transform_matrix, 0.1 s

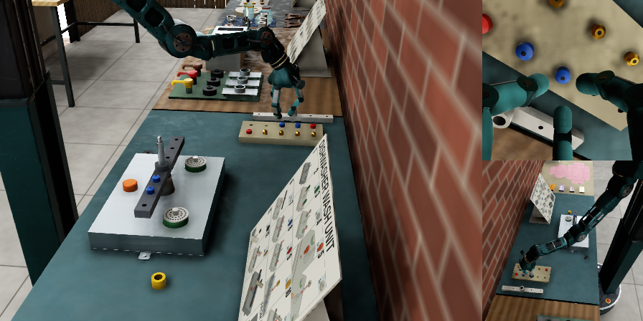R 609 167 872, 0 0 -100, -99 12 0, 30, tips 0 -23 152, 20 12 153, -20 12 152. Base. Camera 335 -1260 1504, 9 87 -49, 99 -10 0
matrix: -0.120 -0.993 0.002 0.609 -0.993 0.120 -0.002 0.167 0.002 -0.002 -1.000 0.872; gripper: 0.030; thumb: 0.000 -0.023 0.152; index: 0.020 0.012 0.153; middle: -0.020 0.012 0.152
base: 0.000 0.000 0.000

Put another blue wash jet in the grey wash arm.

matrix: -0.121 -0.993 0.002 0.609 -0.993 0.121 -0.003 0.167 0.003 -0.002 -1.000 0.849; thumb: 0.000 -0.023 0.153; middle: -0.020 0.011 0.153
